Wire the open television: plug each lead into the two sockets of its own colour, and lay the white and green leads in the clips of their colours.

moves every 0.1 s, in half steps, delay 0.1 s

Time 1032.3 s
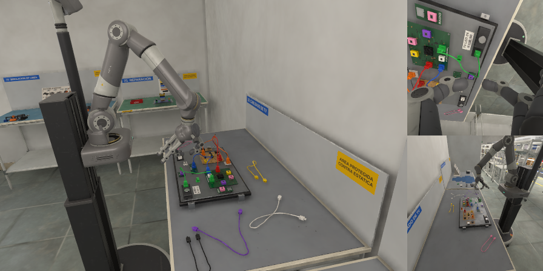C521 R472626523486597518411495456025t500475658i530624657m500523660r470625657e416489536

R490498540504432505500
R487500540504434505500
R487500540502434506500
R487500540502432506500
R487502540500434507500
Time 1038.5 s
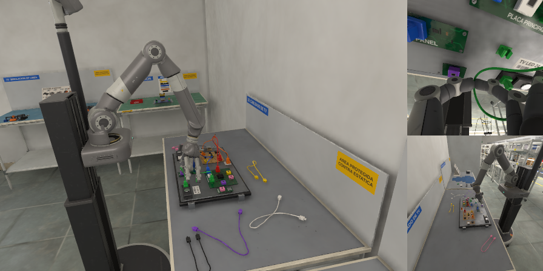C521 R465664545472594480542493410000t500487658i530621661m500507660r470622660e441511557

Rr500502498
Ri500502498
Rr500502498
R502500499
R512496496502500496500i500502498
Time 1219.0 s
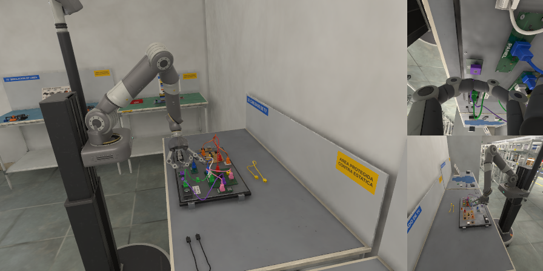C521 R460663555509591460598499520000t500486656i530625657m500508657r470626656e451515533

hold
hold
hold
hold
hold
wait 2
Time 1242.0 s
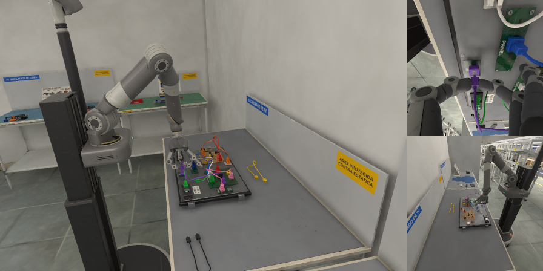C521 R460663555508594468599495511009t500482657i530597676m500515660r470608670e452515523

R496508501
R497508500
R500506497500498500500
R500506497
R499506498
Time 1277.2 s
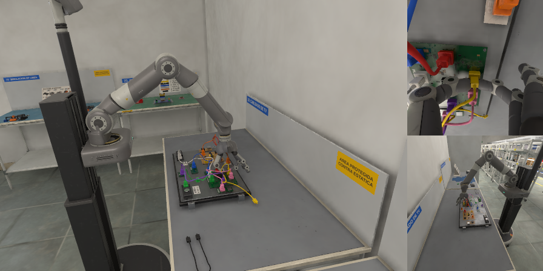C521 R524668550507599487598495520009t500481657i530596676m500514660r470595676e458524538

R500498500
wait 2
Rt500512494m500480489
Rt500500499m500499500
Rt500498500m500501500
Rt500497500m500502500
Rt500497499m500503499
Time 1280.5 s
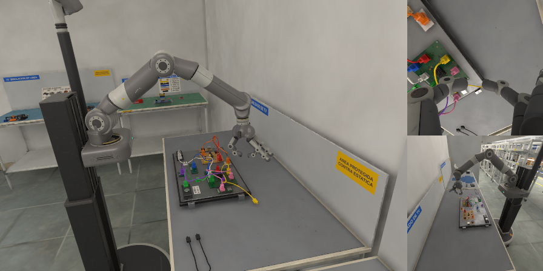C521 R544641536504600498585495448026t500474658i530625657m500523660r470624657e456521527

R530506434498568501500
R529512435500568500500
R524518439499568498500
R515526444496568498500
R507534447494568499500
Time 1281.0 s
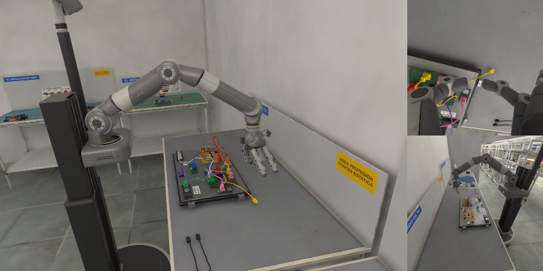C521 R552644518501600495534495406026t500474658i530625657m500523660r470624657e462530527

R500544447493568500500
R497548447492568499500
R497550452493566500500
R497550457493564500500
R495554464496556501500e518548491
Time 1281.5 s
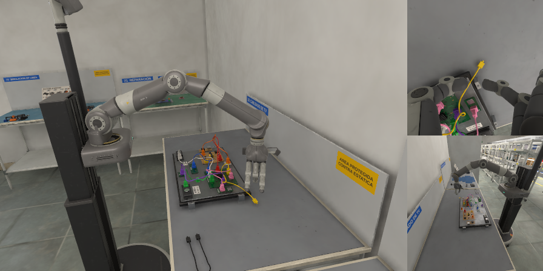C521 R551657503495599490470489405026t500474658i530625657m500523660r470624657e468541528

R492552473497548500500e516542488
R492550483497538500500
R492544493498528501500
R493534498500518500500
R496522498499510498500
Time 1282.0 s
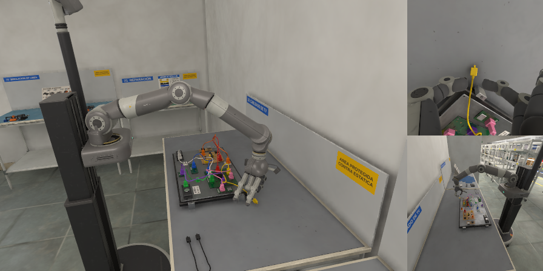C521 R550670498490599490436486424026t500474658i530625657m500523660r470624657e472554526

hold
R498502501500502500500
hold
hold
R500514500500504500500
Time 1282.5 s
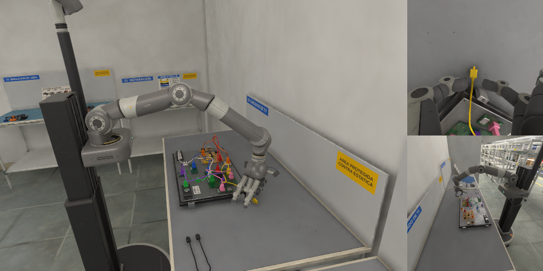C521 R549672498490599490434486427026t500474658i530625657m500523660r470624657e472555526

R500528500500506500500
R500534500500504500500
R500528500
R498524501
R500520500
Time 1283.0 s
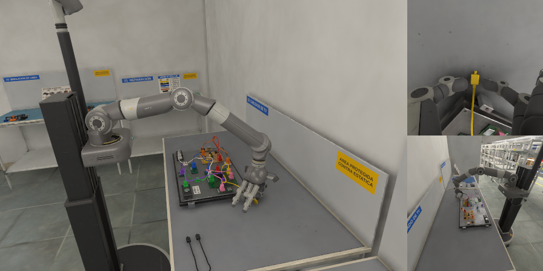C521 R549680498490599490431486429026t500474658i530625657m500523660r470624657e474560526

hold
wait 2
R498502501
hold
Rt500504500m500495500
R500502500
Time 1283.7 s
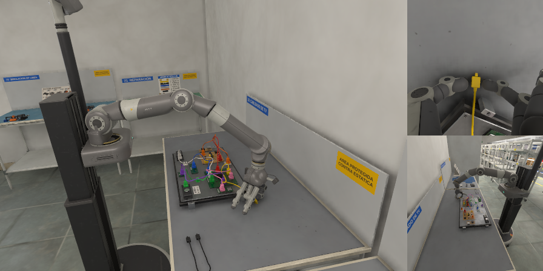C521 R549681498490599491431486429025t500475658i530625657m500523660r470624657e474562526

Rt500504500m500495500
Rt500503500m500495500
Rt500503500m500495500
Rt500503500m500495500
Rt500499500m500499499
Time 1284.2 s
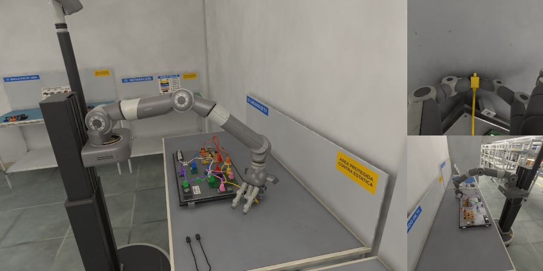C521 R549681498490599491431486429014t500479658i530625657m500516660r470624657e474562526

Rt500501499i500498502m500496497r500497502
Rt500503498i500494505m500492495r500493506
Rt500504498i500491507m500491495r500493506
Rt500505498i500492507m500491496r500492506
Ri500492506r500492506
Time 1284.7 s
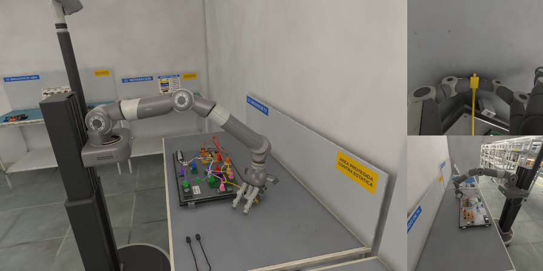C521 R549682498490599490431486429012t500480657i530618663m500514659r470618662e474562526

Rt500506498i500492506r500492506
Ri500492505r500492505
Ri500492505m500491496r500492505
R500494500i500493504r500492505
R498484501i500493504r500492505
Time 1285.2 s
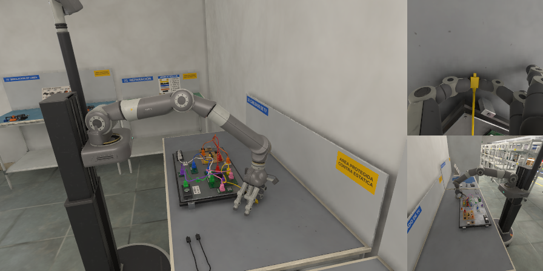C521 R549681498490599490431486429011t500480657i530607671m500515660r470606671e474562526

R499472508498496501500
R500464520498488501500i500495503r500496502
R502466529498482501500
R499476531497482502500
R499486526497484502500r500499500
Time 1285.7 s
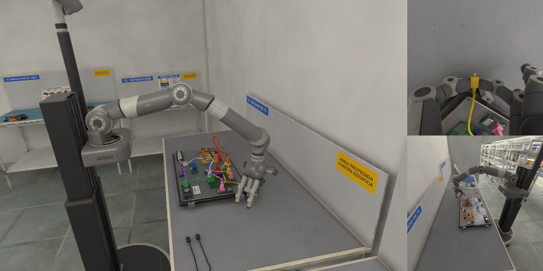C521 R549674503490599488439485422011t500481657i530599675m500515660r470599675e473556529

R499498516500490503500
R499504506r500498501
R500504500r500497501
hold
hold
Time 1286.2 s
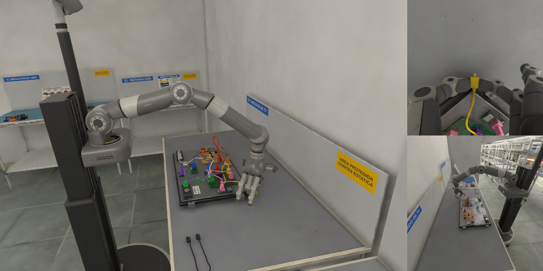C521 R549673506490599487444483419011t500481657i530599675m500515660r470596676e472555532

R500508500492498489500
R500516500484496479500
R498518504488496487500
R500518503492498499500
R502518499490498497500
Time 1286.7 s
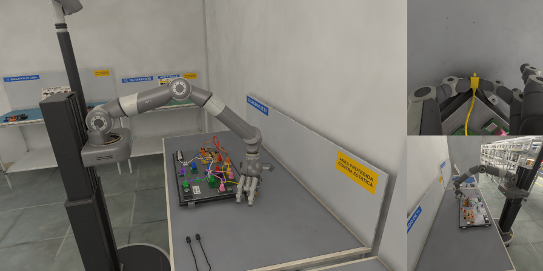C521 R549677506499598479444482419011t500481657i530599675m500515660r470595676e471552537

R500514500486496491500
R497508502478494481500
R497508502474492472500
R497506502473490468500
R497502502475490467500
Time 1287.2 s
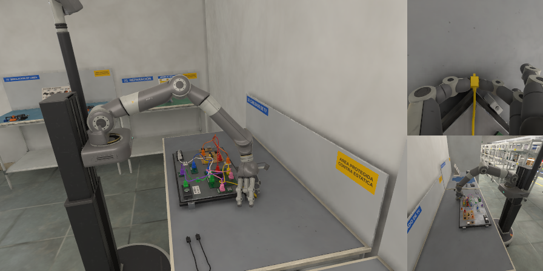C521 R550679505515591462445476420011t500481657i530599675m500515660r470595676e469551550

R498502501476490465500
R497502500475490464500
R497504500475490464500
R498502501476490465500
R500500500479492473500
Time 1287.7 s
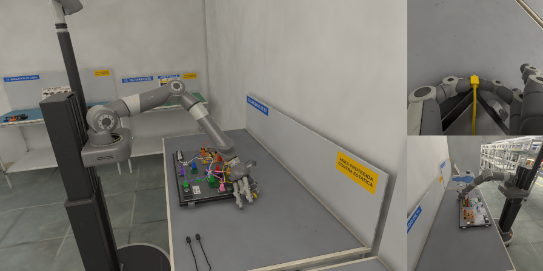C521 R550679505546571447445476420011t500481657i530599675m500515660r470595676e459561579

R500500500486496481500
R502500499492498489500
R499500498496498495500
hold
hold
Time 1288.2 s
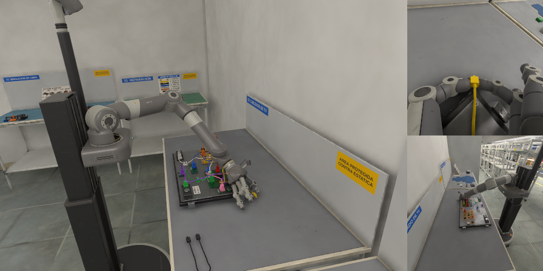C521 R550679505556561444445476420011t500481657i530599675m500515660r470595676e450577593

R502488499t500507496i500501499m500487493r500502499
R504472499501502502500t500514492i500503498m500477485r500505498
R507456500508502507500t500521487m500467476r500504498
R511446504515504514500t500521487i500499500m500467475r500501500
R512442509520504520500t500522486i500497501m500467475r500497501e531368419
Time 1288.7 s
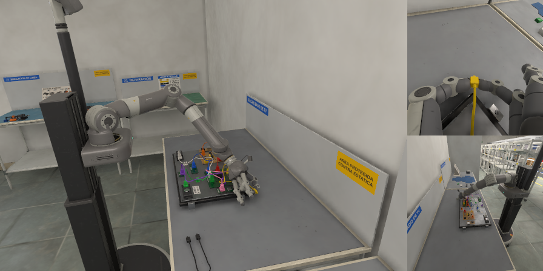C521 R551672505553565445445477420009t500481657i530601674m500514659r470599674e452569591

R514442512524504525500i500496502m500466475e526374405
R515442516528502527500i500496502r500497501e521390396
R513438528530500530500
R510430540534496535500
R507426552531490534500
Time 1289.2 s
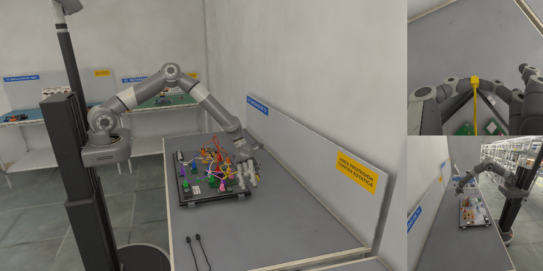C521 R554657511533586462448484416009t500481657i530596676m500514660r470596676e457538567

R500428560526486531500
R496434568522482529500
R493438570521478527500
R489444571517470525500
R483450570513460523500
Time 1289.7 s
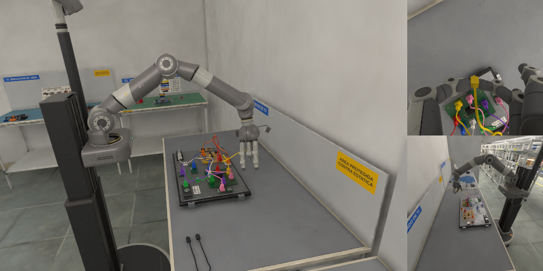C521 R553638529512598485467490406009t500481657i530595676m500514660r470596676e457526550

R477456573507448522500
R476464574503440520500
R471468575502436519500
R468470574499432518500
R463472573496432515500
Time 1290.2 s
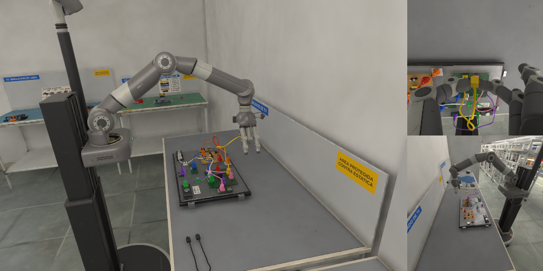C521 R546628549499600492522492403009t500481657i530595676m500514660r470596676e455523550

R458476570496432511500
R447480565496432508500
R439484562496434505500
R433488561496432505500
R430490560495432504500
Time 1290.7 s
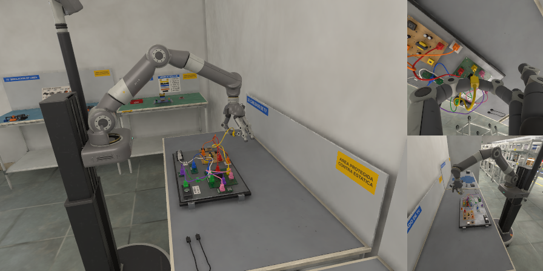C521 R532622568499599486577492437009t500481657i530595676m500514660r470596676e446515555

R428492554497436502500
R426494548498440501500
R423498541497448500500
R421500532499454498500
R421504525500460500500
